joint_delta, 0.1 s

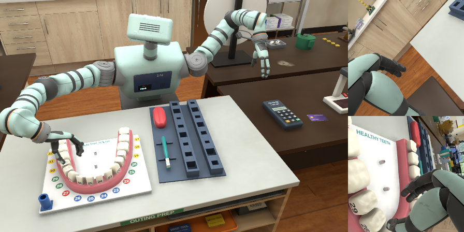R joints 110 76 -75 50 -85 127 16, 630 -367 107, 30 18 -94, -50 87 1, 41, tips 13 12 104, 18 66 105, 4 66 105. L joints 78 145 -38 116 150 -75 32, 417 413 221, 0 0 -100, -100 0 0, 81, tips 13 10 103, 18 -89 104, 3 -90 105. Torso joints 77. Base. Camera 1342 -210 733, -79 21 -58, 26 97 0

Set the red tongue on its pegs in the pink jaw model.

R532492464572462584401519t500488500i500512500m500512500 L501500499500500500499500 B500500500
